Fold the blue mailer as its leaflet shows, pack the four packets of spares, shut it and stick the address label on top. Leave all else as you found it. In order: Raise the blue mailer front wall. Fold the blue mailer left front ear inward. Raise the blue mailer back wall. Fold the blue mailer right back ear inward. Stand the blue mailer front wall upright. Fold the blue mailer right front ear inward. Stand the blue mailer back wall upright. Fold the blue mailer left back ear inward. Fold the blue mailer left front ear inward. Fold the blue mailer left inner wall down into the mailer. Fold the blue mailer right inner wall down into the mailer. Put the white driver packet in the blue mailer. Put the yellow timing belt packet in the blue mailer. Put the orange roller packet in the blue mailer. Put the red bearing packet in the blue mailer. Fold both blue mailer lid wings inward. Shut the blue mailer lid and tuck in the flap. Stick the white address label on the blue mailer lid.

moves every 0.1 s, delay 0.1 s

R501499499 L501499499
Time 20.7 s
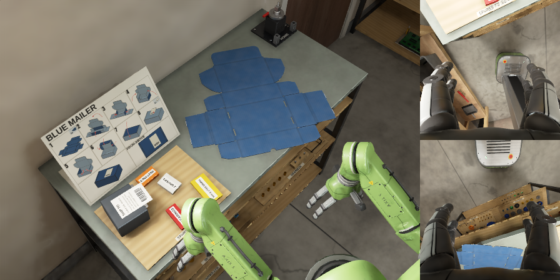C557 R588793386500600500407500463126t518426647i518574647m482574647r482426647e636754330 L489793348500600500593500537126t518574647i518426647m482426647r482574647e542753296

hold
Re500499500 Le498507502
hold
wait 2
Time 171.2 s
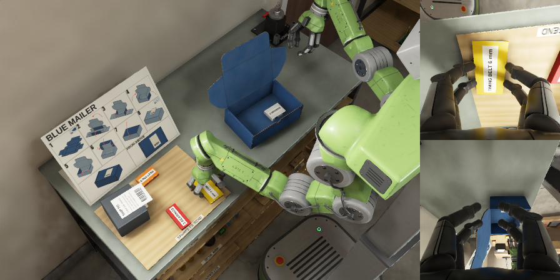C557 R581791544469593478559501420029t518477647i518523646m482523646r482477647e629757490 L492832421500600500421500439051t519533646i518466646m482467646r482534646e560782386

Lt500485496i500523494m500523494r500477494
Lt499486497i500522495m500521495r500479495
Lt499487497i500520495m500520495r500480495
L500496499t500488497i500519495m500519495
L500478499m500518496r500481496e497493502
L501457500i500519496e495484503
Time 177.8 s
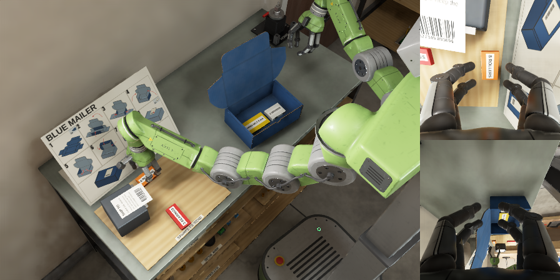C557 R581791544469593478559501420029t518477647i518523646m482523646r482477647e629757490 L440821431500600500431500572053t519535646i518465647m482465646r482535646e511773403

hold
hold
L502499500
hold
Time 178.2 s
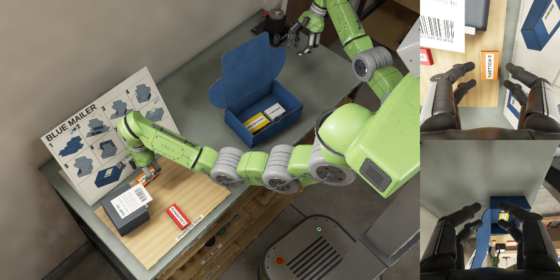C557 R581791544469593478559501420029t518477647i518523646m482523646r482477647e629757490 L440821431500600500431500572054t519535646i518465647m482465646r482535646e511773403

hold
hold
L502504500500499500500t500504500i500497500m500496500r500504500
L503510499500497500500t500503500m500497500r500503500
L504517499500496500500t500505500i500495500m500495500r500505500
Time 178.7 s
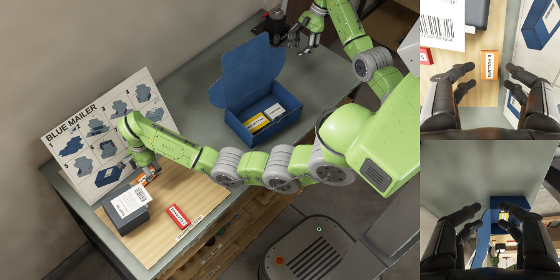C557 R581791544469593478559501420029t518477647i518523646m482523646r482477647e629757490 L440822431500600500430500572055t519535646i518465647m482465646r482535646e511773403

L503521499
L503521499500498500500
L502515499
L501508499
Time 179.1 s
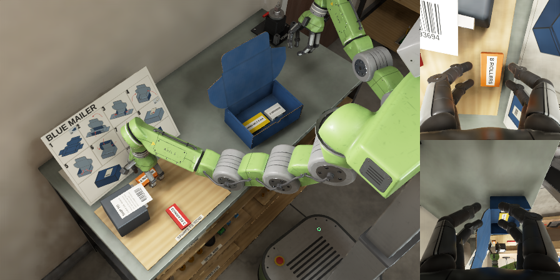C557 R581791544469593478559501420029t518477647i518523646m482523646r482477647e629757490 L441830431501600500428501569064t519540646i518460647m482461646r482539646e512775403

L501502500
hold
Lt500497500i500503500m500503500r500497500
Lt500492500i500508500m500508500r500492500
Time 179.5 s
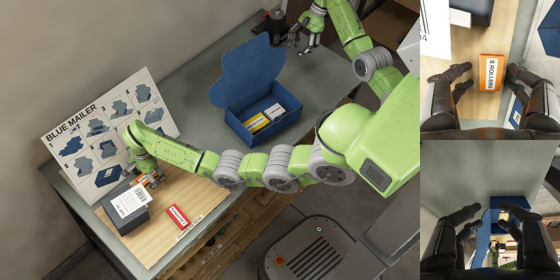C557 R581791544469593478559501420029t518477647i518523646m482523646r482477647e629757490 L441832431500600500427501569064t519540646i518460647m482460646r482540646e513776403

Lt500488500i500512500m500512500r500488500
Lt500488500i500512500m500512500r500488500
Lt500498500i500504500m500504500r500496500
Lt500490497i500515496m500515496r500485496
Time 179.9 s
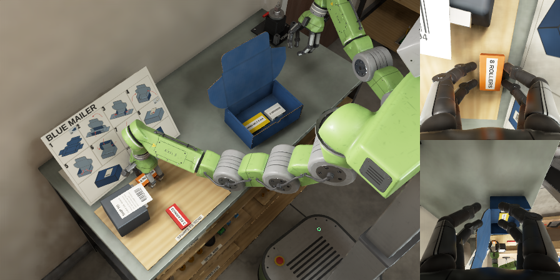C557 R581791544469593478559501420029t518477647i518523646m482523646r482477647e629757490 L441832431500600500427500569043t519529646i518470647m482470646r482530647e513776403

Lt500481494i500527491m500527491r500473491
Lt500476491i500534486m500534486r500466486
Lt500478492i500531487m500532487r500468487
Lt500480493i500529488m500529488r500470488
Lt500481494i500527490m500528490r500472490
Lt500482494i500526490m500526490r500474490
Li500525491m500525491r500474491
Lt500483494r500475491
Li500524491
L502498499t500484495m500524492
L502497499i500524492
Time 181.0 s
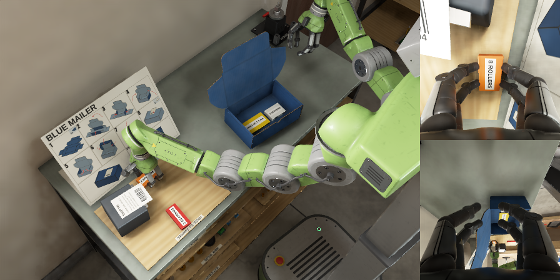C557 R581791544469593478559501420029t518477647i518523646m482523646r482477647e629757490 L441832431500600500427500569036t519526646i518474646m482474646r482526646e513776403

hold
hold
hold
L501477500
L503455501r500476492
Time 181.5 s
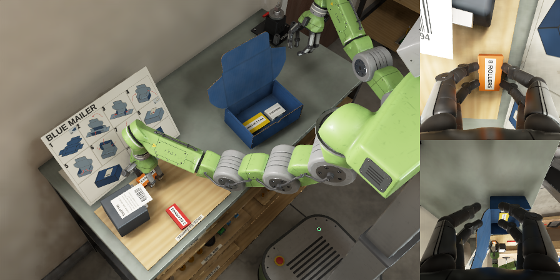C557 R581791544469593478559501420029t518477647i518523646m482523646r482477647e629757490 L441832431500600500427500569036t519526646i518474646m482474646r482526646e513776403

L515443506501501501500
L531448511500502500500
L545462517
L554479523499502499500
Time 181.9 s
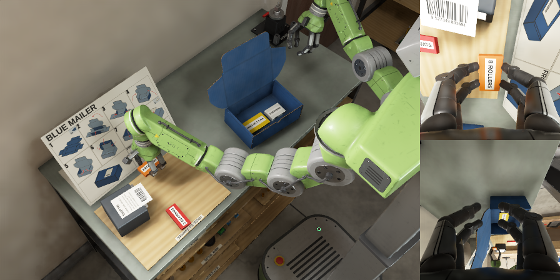C557 R581791544469593478559501420029t518477647i518523646m482523646r482477647e629757490 L447813433499600501428499569036t519526646i518474646m482474646r482526646e515774404

L562492526500503498500
L565497528500503498500
L567499528499503498500
L567500528499503499500
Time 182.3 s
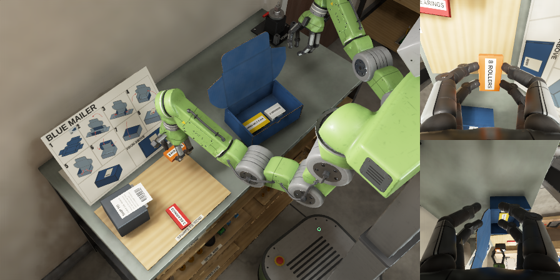C557 R581791544469593478559501420029t518477647i518523646m482523646r482477647e629757490 L470807444499600501430499572036t519526646i518474646m482474646r482526646e532773405

L566500529500503499500
L565500532500503498500
L562499536500503498500
L560500539500503499500
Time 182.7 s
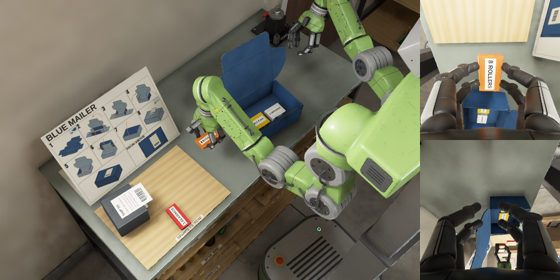C557 R581791544469593478559501420029t518477647i518523646m482523646r482477647e629757490 L497807456499600500434499575036t519526646i518474646m482474646r482526646e548773404

L559500542500503499500
L558500543
L558499544501503499500
L558499543501503499500
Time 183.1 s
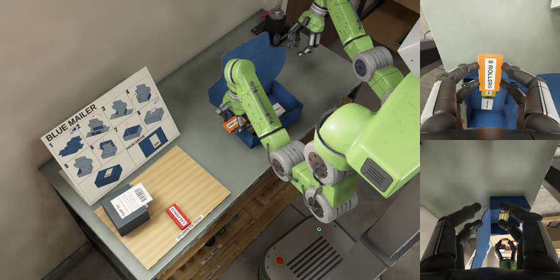C557 R581791544469593478559501420029t518477647i518523646m482523646r482477647e629757490 L521807473499600499436500577036t519526646i518474646m482474646r482526646e556771409

L558500543500503499500
L557501543500503499500
L555508542501503499500
L552518539
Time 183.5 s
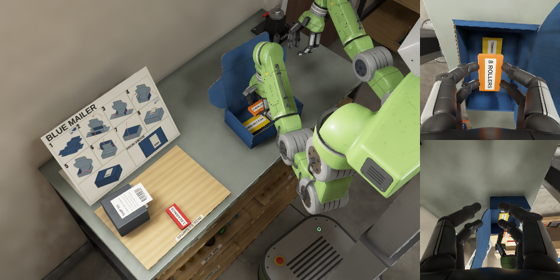C557 R581791544469593478559501420029t518477647i518523646m482523646r482477647e629757490 L544808491499600499440501580036t519526646i518474646m482474646r482526646e562768420

L538534527501502499500
L520547513
L506544502
L500531498502500500500
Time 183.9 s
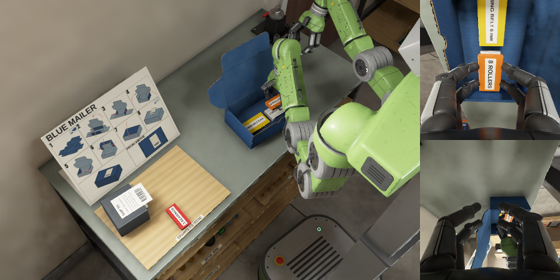C557 R581791544469593478559501420029t518477647i518523646m482523646r482477647e629757490 L560821503500600498442502581036t519526646i518474646m482474646r482526646e566772428

L499515498
L500506498
hold
hold
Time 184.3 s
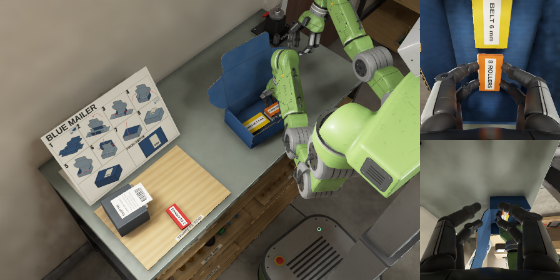C557 R581791544469593478559501420029t518477647i518523646m482523646r482477647e629757490 L560830503500600500442500581036t519526646i518474646m482474646r482526646e567776427

hold
hold
hold
L498499498
hold
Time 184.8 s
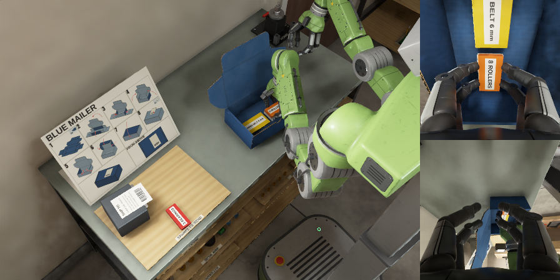C557 R581791544469593478559501420029t518477647i518523646m482523646r482477647e629757490 L560830503500600500442500581036t519526646i518474646m482474646r482526646e567776426

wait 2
L500499498t500490497i500515495m500516495r500484495
Lt500498499i500504499m500504499r500496499
Lt500501500i500499500m500499500r500501500
Lt500501500i500499500m500499500r500501500
Lt500502500i500498500m500498500r500501500
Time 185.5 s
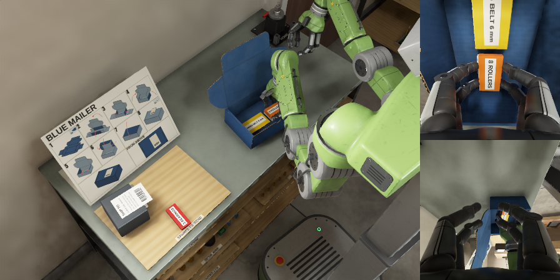C557 R581791544469593478559501420029t518477647i518523646m482523646r482477647e629757490 L560830503500600500442500581040t519528646i518472646m482472646r482528646e567776426

Lt500502500i500498500m500498500r500502500
Lt500504500i500496500m500496500r500504500
Lt500502500i500497500m500497500
Lt500502500i500497500m500497500r500503500
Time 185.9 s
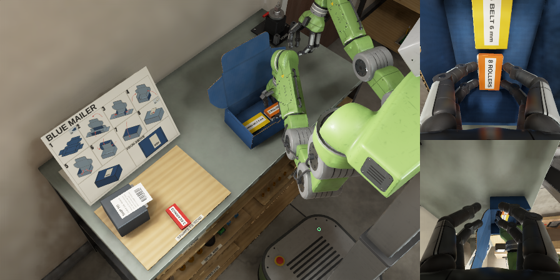C557 R581791544469593478559501420029t518477647i518523646m482523646r482477647e629757490 L560830503500600500442500581046t519531646i518470646m482469646r482530646e567776426

Li500498500r500502500
L500493499t500502500
L500474499
L497456495500498500500t500501501
L486449481500493500500
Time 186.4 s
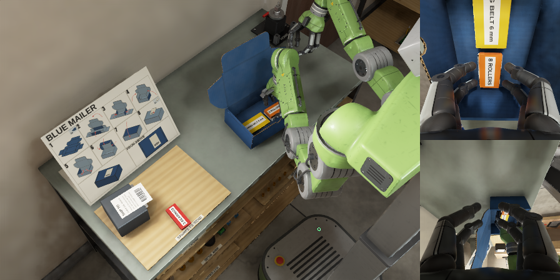C557 R581791544469593478559501420029t518477647i518523646m482523646r482477647e629757490 L560826503500600500442500581050t519533646i518467646m482467646r482533646e567775427

L474455466500487500500t500501501i500498501m500498501r500502501
L463472453500481500500t500501500
L457488446499478500500i500498500r500502500
L454497443498477499500m500499500
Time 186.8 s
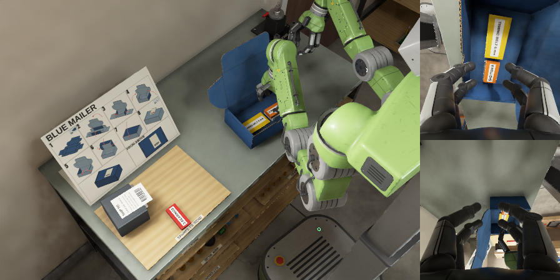C557 R581791544469592478559501420029t518477647i518523646m482523646r482477647e629757490 L551808492500600502429499571052t519534647i518466647m482466647r482534647e564768418

L454499443498476500500t500501500
L454500442498476500500
L455500442499476500500t500501500i500499500m500499500r500501500e498503469
Re499500501 L454500442499476500500e498507474
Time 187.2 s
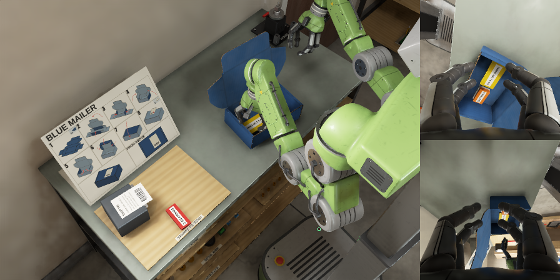C557 R581791544469592478559501420029t518477647i518523646m482523646r482477647e629757490 L532807469500600501410500544054t519535647i518465646m482465647r482535646e562768401

L454501442499476500500t500501500i500499500m500499500r500501500e498505479
L454501442498476500500i500499500m500499500e498501483
L454500442498476500500t500501500i500499500m500498500r500501500e497499487
L455500443499476501500t500501500i500499500m500499500r500501500e494500491
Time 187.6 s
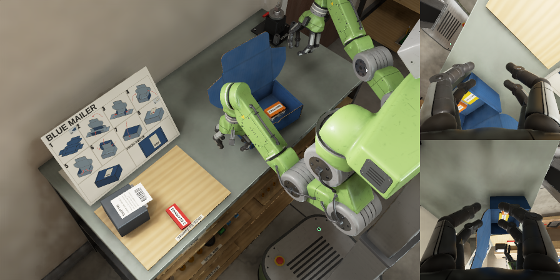C557 R581791544469593478559501420029t518477647i518523646m482523646r482477647e629757490 L513808446501600501401501511056t519536647i518464646m482464647r482536646e561770391

L455500443499476501500t500502500i500498500m500498500r500502500e491500493
L455500442499476501500t500501500m500499500e486500495
L454499442499476501500t500501500
L455501442499476501500t500501500m500499500
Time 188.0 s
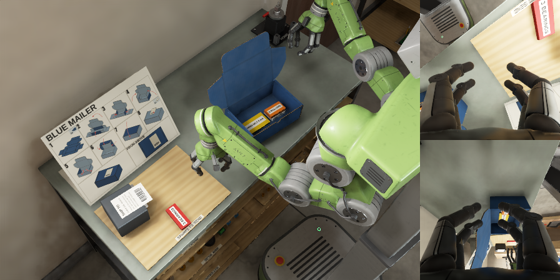C557 R581791544469593478559501420029t518477647i518523646m482523646r482477647e629757490 L494807423501600501403501477058t519537647i518463646m482463647r482537646e558770387

L455503443499477501500i500499500r500501500
L457509444499477500500m500499500
L463518452499480501500
L477530470499488501500
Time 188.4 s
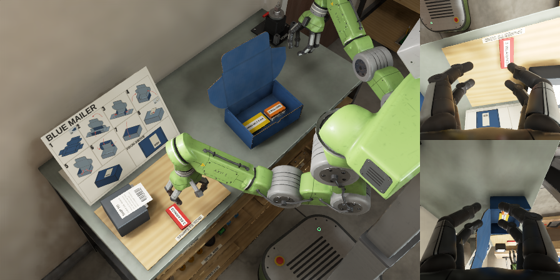C557 R581791544469593478559501420029t518477647i518523646m482523646r482477647e629757490 L475809400501600501415501447060t519538647i518462646m482462647r482538646e547769385

L491534487499495501500
L499521496
L502507499
hold
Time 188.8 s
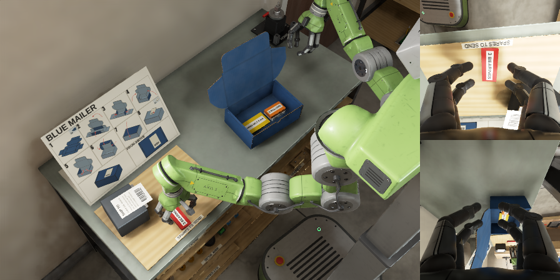C557 R581791544469593478559501420029t518477647i518523646m482523646r482477647e629757490 L469821392501600500422501438060t519538647i518462646m482462647r482538646e543776384

L502500500500500501500
hold
hold
hold
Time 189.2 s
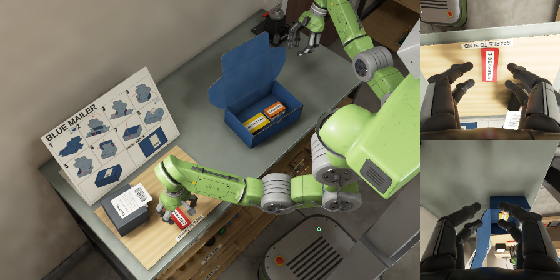C557 R581791544469593478559501420029t518477647i518523646m482523646r482477647e629757490 L469821392500600500422500438060t519538647i518462646m482462647r482538646e544776384

hold
L502499500
hold
hold
L501500500
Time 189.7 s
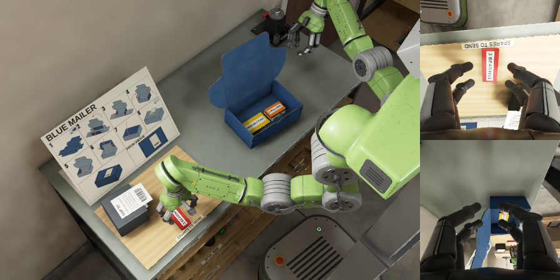C557 R581791544469593478559501420029t518477647i518523646m482523646r482477647e629757490 L469821392500600500422500438060t519538647i518462646m482462647r482538646e544776384

hold
hold
L504509497
L509523495
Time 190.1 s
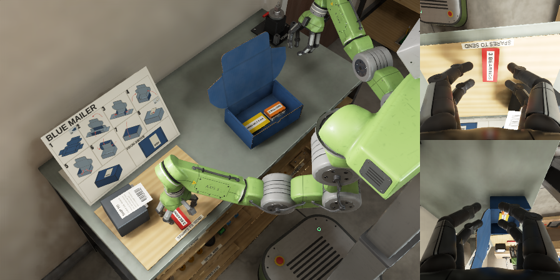C557 R581791544469593478559501420029t518477647i518523646m482523646r482477647e629757490 L469821393500600500422500438060t519538647i518462646m482462647r482538646e544776384

L510528496
L505523498
L501514499
hold
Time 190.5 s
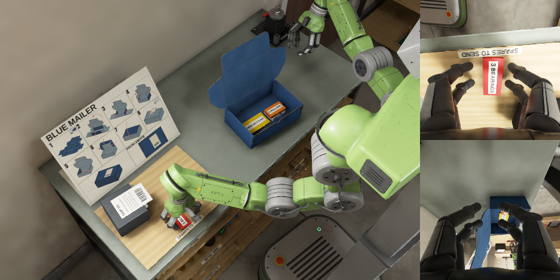C557 R581791544469593478559501420029t518477647i518523646m482523646r482477647e629757490 L472831391500600500422500438060t519538647i518462646m482462647r482538646e547781383

L501500499
Lt500499500i500501500m500501500r500499500
Lt500493500i500507500m500507500r500493500
Lt500488500i500512500m500512500r500488500
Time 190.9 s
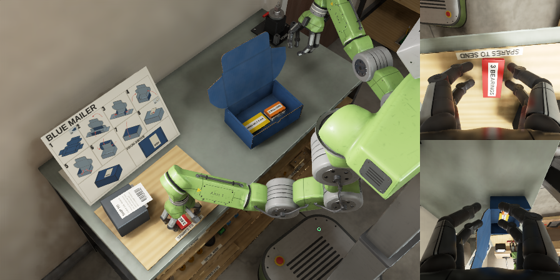C557 R581791544469593478559501420029t518477647i518523646m482523646r482477647e629757490 L472832391500600500422500438060t519538647i518462646m482462647r482538646e548782383

Lt500488500i500512500m500512500r500488500
Lt500498500i500502500m500503500r500498500
Lt500489497i500516496m500517495r500484496
Lt500481493i500528490m500528489r500472490
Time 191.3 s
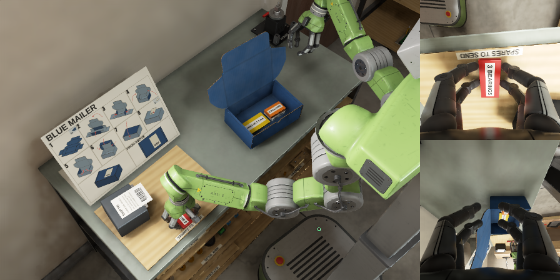C557 R581791544469593478559501420029t518477647i518523646m482523646r482477647e629757490 L472832391500600500422500438040t519528647i518472646m482473647r482528646e548782383

Lt500476491i500534486m500533486r500466486
Lt500478492i500531487m500530487r500468487
Lt500479492i500529488m500529488r500470488
Lt500481493i500528489m500527489r500472489
Li500527490m500526490r500473490
Lt500482494i500526490
Lm500525490r500474490
L501485500i500525491
L501464500
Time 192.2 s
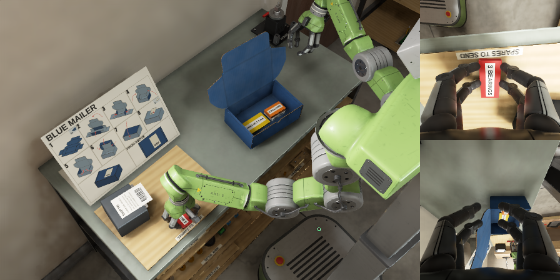C557 R581791544469593478559501420029t518477647i518523646m482523646r482477647e629757490 L472832391500600500422500438034t519525646i518475646m482476646r482526646e548782383

L506449507500504500500t500483494m500525491
L513445517500508500500
L523456532500515500500r500475491
L532473545500522499500
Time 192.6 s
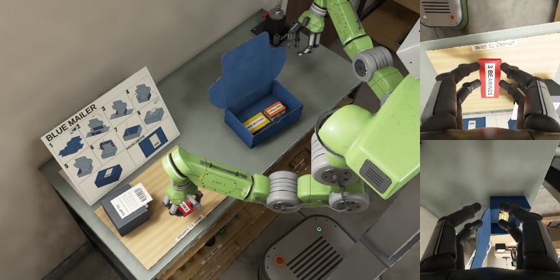C557 R581791544469593478559501420029t518477647i518523646m482523646r482477647e629757490 L475812396499600500417499444034t519525646i518475646m482476646r482526646e548773384

L539489553500526499500
L540496556500527499500
L540499556500528499500
L540500557500528499500
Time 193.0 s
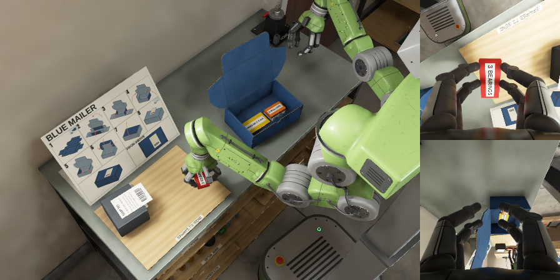C557 R581791544469593478559501420029t518477647i518523646m482523646r482477647e629757490 L490807418499600499403499477034t519525646i518475646m482476646r482526646e556770387

L541500557501528499500
L541500557501528499500
L541499556501527499500
L541499556501527499500
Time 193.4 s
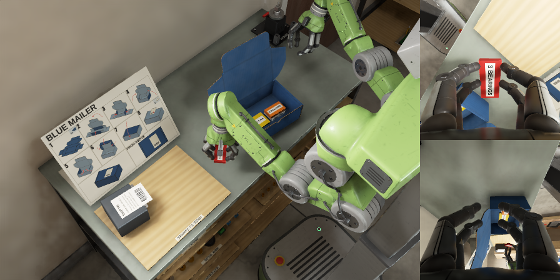C557 R581791544469593478559501420029t518477647i518523646m482523646r482477647e629757490 L507808441499600499401499516034t519525646i518475646m482476646r482526646e560769390

L540499556501528499500
L540500557501528499500
L541500557501528499500
L541501556501527499500
